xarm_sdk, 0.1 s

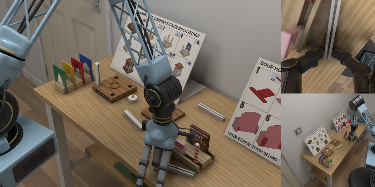R 417 -316 23, 2 0 -100, -98 -22 -2, 15, tips 0 -21 176, 30 117 164, 0 17 177, -30 118 162. Camera -317 -746 875, 68 47 -57, 57 -82 -1
arm.set_servo_cartesian([417.0, -316.3, 23.2, -178.9, -0.5, -77.3])
arm.set_gripper_position(86)
arm.move_thumb(0.0, -21.4, 175.6)
arm.move_index(30.3, 116.7, 163.8)
arm.move_middle(0.0, 17.4, 177.5)
arm.move_ring(-30.3, 118.5, 162.0)

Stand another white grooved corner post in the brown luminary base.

arm.set_servo_cartesian([417.0, -316.3, 23.0, -178.9, -0.5, -77.3])
arm.set_gripper_position(69)
arm.move_thumb(0.0, -20.0, 175.6)
arm.move_index(30.3, 119.7, 160.5)
arm.move_middle(0.0, 15.8, 177.5)
arm.move_ring(-30.3, 115.3, 164.3)
